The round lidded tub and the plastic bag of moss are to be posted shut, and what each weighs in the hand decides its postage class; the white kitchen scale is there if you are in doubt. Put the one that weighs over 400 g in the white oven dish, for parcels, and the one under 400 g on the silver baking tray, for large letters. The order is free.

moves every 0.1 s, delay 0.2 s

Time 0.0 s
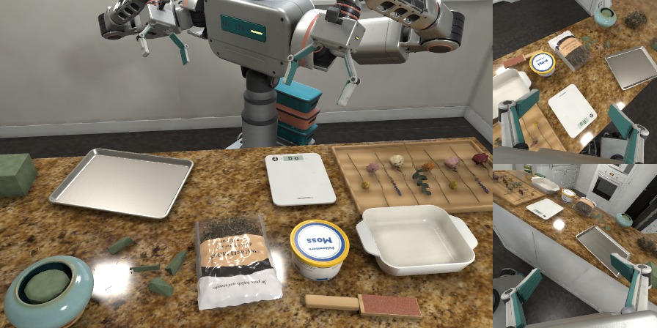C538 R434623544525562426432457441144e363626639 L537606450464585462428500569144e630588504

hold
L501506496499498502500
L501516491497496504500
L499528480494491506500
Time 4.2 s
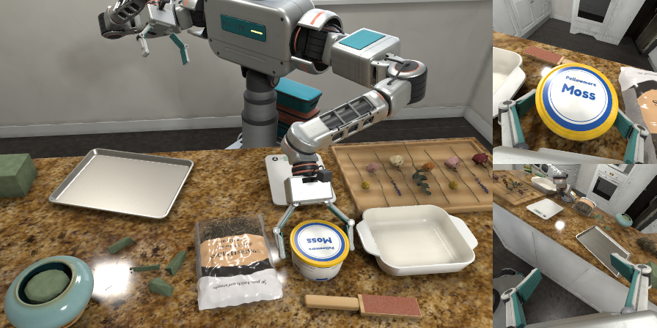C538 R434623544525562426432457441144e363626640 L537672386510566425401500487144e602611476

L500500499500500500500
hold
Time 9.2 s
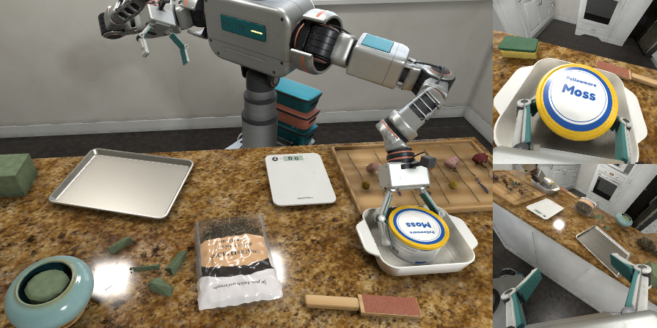C538 R434623544525562426432457441144e363626640 L594671395507566425400499491115e640630512

hold
hold
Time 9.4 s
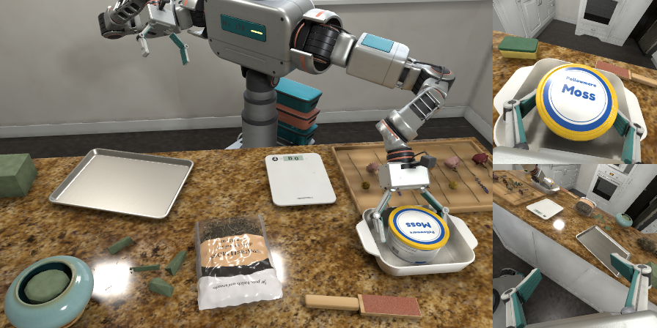C538 R434623544525562426432457441144e363626640 L594671395507566425400499491137e640630512

L500489505
L499477510500501499505
L498461517
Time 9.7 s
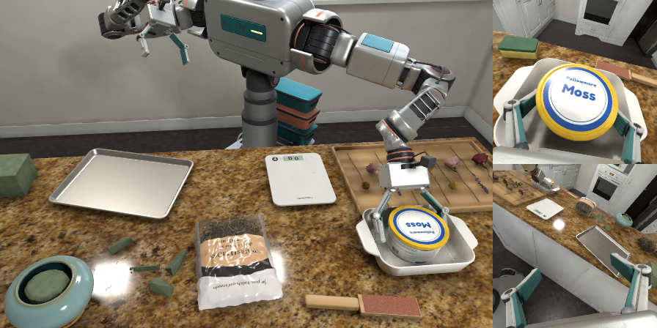C538 R434623544525562426432457441144e363626640 L594671395507566425400499491137e640630512

L496451520500500500507e503498505
L487447519e500494498
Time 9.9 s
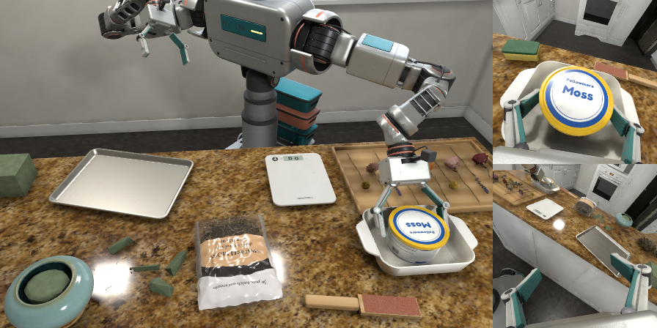C538 R435623544525562426432457441144e363626640 L594666397507566425400500491137e640630513

L475450515501500500500e493489485
L457463505
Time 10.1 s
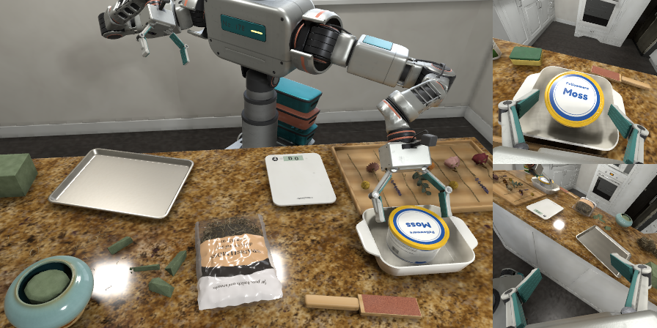C538 R435623544525562426432457441144e363626640 L593658401506566425400500491144e641630514

L444478496
L435490490501500500500
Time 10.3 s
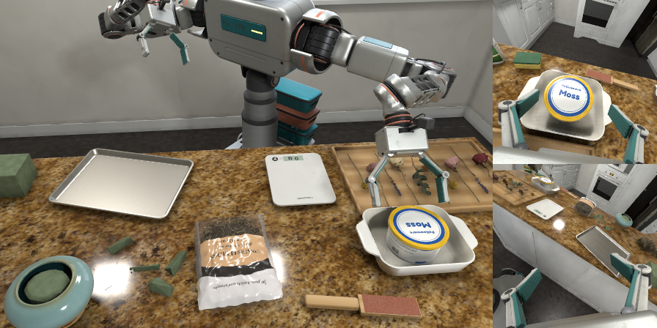C538 R435623544525562425432457441144e363626640 L589649403506566425400500491144e641629513

L432495487
L432496487501500500500
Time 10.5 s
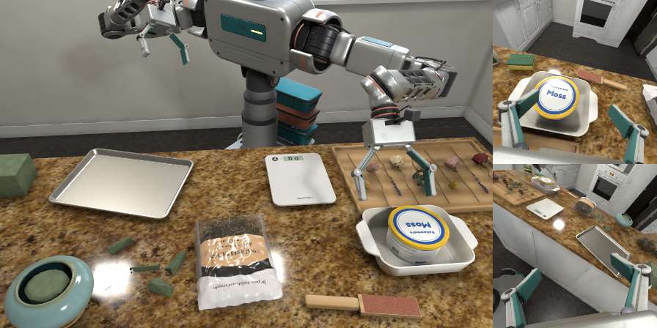C538 R435623544525562426432457441144e363626640 L579646403506566425400500491144e637625507

L431497487501500500500
L432498487
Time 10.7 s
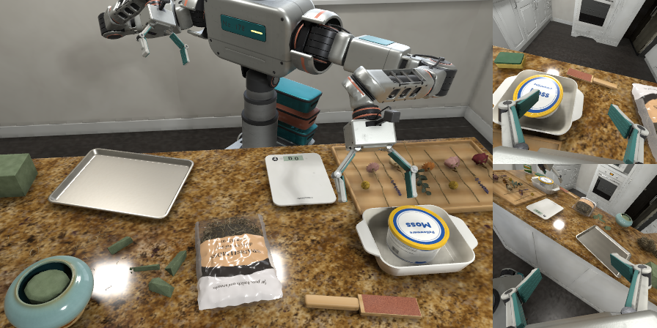C538 R435623544525562426432457441144e363626640 L567645400506567426400500491144e632619499

L432497487e450473462
L432497487501501500500e447474467
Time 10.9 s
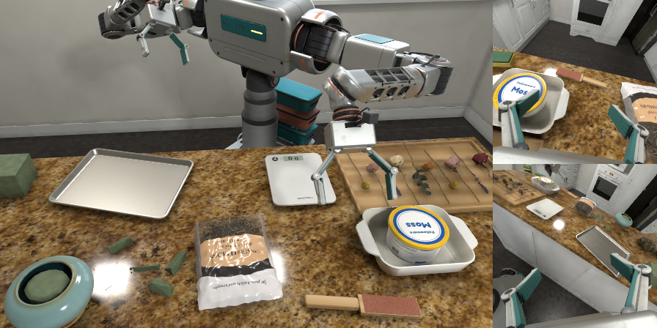C538 R434623544525562425432457441144e363626640 L555644398507567426400500491144e624614491

L432497487e444475470
L432498487
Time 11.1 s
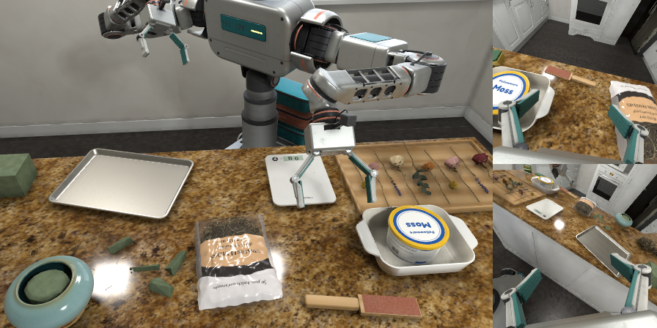C538 R434623544525562426432457441144e363626640 L543644396507567426400500491144e616610484

L432499486
L432500486501500501500
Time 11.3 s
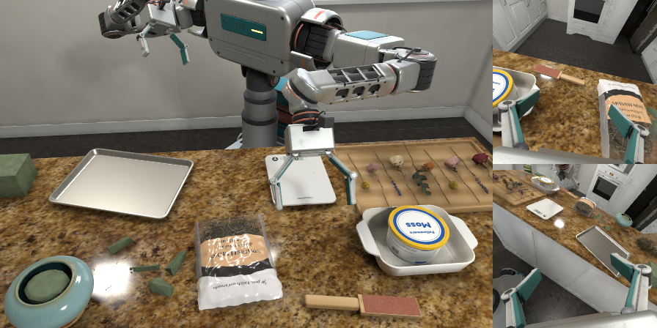C538 R435623544525562425432457441144e363625640 L532644393507568427400501491144e606605479

L432503487
L434507488
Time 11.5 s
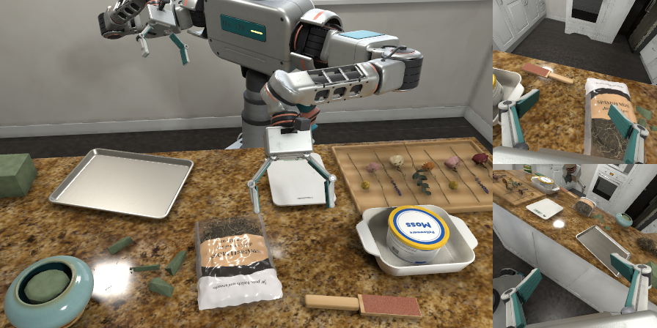C538 R434623544525562426432457441144e363626640 L520643391507568427400501491144e595602474

L438511489
L451512491500501500500
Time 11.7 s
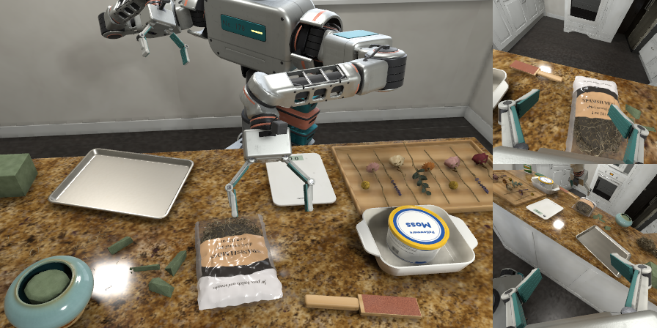C538 R435623544525562425432457441144e363625640 L508644389507569428400500491144e584600471

L464510493
L480506495
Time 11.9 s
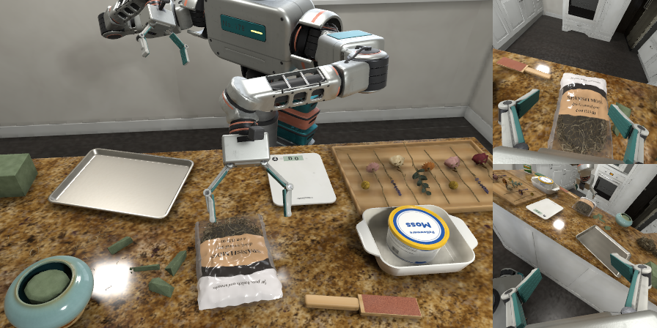C538 R434623544525562426432457441144e363626640 L497646387507569428400500491144e573600469

hold
hold
